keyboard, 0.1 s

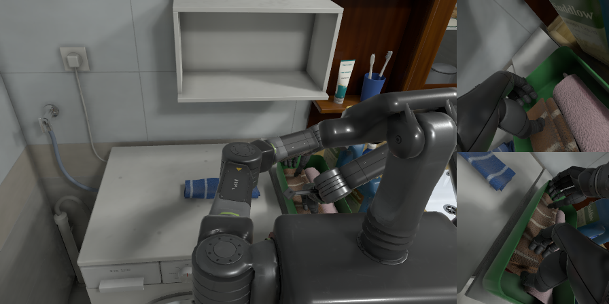R 268 734 731, 12 99 0, -8 1 100, 41, tips 15 19 124, 21 75 125, 4 75 126, -12 75 122, -28 76 109. L 255 732 944, -15 99 -1, 8 0 -100, 37, tips 15 -21 124, 21 -73 125, 4 -72 125, -12 -73 122, -28 -74 109. Base. Camera 786, 2 58 82, 100 -3 0

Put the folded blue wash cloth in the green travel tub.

R> r5 s1 x1 L> r5 w1
